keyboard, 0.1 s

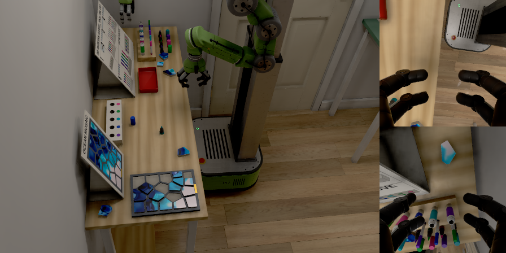R -275 1157 1778, 0 100 0, 7 0 100, 69, tips 18 -48 147, 18 38 140, -18 41 143, -18 -37 139. L 65 1176 1286, 0 100 0, 98 0 21, 40, tips 19 28 131, 18 -28 130, -18 -28 131, -18 28 130. Base. Camera 1302, 3 75 66, 100 -4 0

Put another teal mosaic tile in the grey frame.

R> a6 r6 w3 e3 x16 thumb 0 3 -4 middle 0 -3 -3
